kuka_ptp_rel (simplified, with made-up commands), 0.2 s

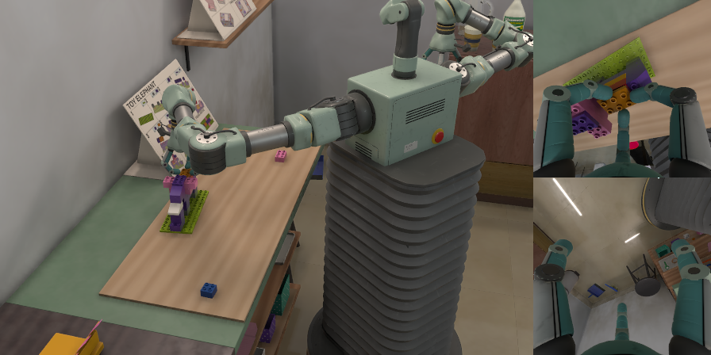R joints 121 91 -87 130 -132 153 92, 261 -428 239, 0 0 -100, 37 93 0, 142, tips 0 -82 147, 71 41 147, -71 41 147. L joints 69 84 -63 103 -133 122 -65, 371 524 116, -3 2 -100, 75 -67 -4, 30, tips 0 21 130, 23 -10 132, -22 -10 132. Torso joints 349. Base. Camera -1092 1177 1056, 72 -46 -52, -55 -83 -3

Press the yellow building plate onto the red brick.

L: PTP_REL {A1 -0.19, A2 -0.03, A3 0.00, A4 0.31, A5 0.12, A6 -0.26, A7 0.49}
L: GRIP(15.3)
